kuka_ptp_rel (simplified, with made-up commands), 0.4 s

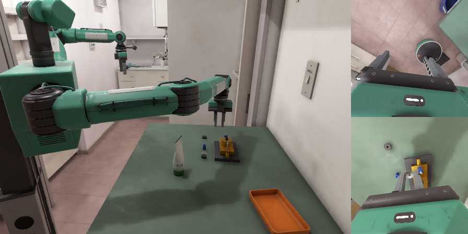R joints 92 12 -96 53 -86 87 -19, 765 -93 1125, 0 -1 -100, 86 -51 1, 23. L joints 12 120 -5 109 120 -87 14, 418 525 1319, 0 0 -100, 0 -100 0, 110. Torso joints 778. Base. Camera 189 -931 1546, 35 86 -36, 92 -38 -1

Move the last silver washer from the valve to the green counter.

R: PTP_REL {A1 -3.17, A2 -2.29, A3 -1.82, A4 5.42, A5 -1.61, A6 -4.10, A7 7.84}
R: GRIP(20.0)
L: PTP_REL {A1 -0.21, A2 0.05, A3 0.16, A4 0.04, A5 0.01, A6 0.07, A7 0.10}
